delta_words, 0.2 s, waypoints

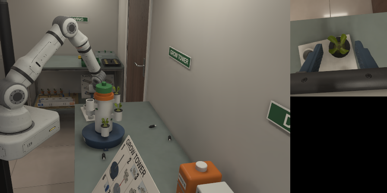R -280 625 1568, -15 81 57, 97 0 25, 57. Base. Camera 1509, 2 36 93, 100 -6 0

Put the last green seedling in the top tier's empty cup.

R left 1 down 18 away 7 ccw 1 B500500500
